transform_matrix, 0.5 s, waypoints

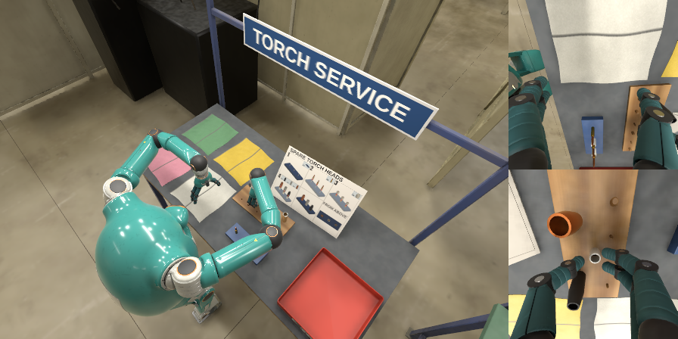R 513 -89 905, 0 0 -100, -100 -7 0, 25, tips 0 -22 145, 12 20 146, -12 21 146. L 341 94 988, -1 -1 -100, 100 -10 -1, 126, tips 0 75 145, 12 -74 147, -12 -74 147. Base. Camera 6 -566 2166, 41 41 -82, 70 -71 0
right matrix: 0.071 -0.997 -0.002 0.513 -0.997 -0.071 0.003 -0.089 -0.003 0.001 -1.000 0.905; gripper: 0.025; thumb: 0.000 -0.022 0.145; index: 0.012 0.020 0.146; middle: -0.012 0.021 0.146
left matrix: 0.097 0.995 -0.014 0.341 0.995 -0.097 -0.007 0.094 -0.008 -0.014 -1.000 0.988; gripper: 0.126; thumb: 0.000 0.075 0.145; index: 0.012 -0.074 0.147; middle: -0.012 -0.074 0.147
base: 0.000 0.000 0.000

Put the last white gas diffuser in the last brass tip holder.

right matrix: 0.070 -0.998 -0.001 0.513 -0.998 -0.070 0.004 -0.089 -0.004 0.001 -1.000 0.891; gripper: 0.023; thumb: 0.000 -0.019 0.145; index: 0.012 0.018 0.146; middle: -0.012 0.019 0.146
left matrix: 0.097 0.995 -0.015 0.341 0.995 -0.097 -0.007 0.094 -0.009 -0.014 -1.000 0.988
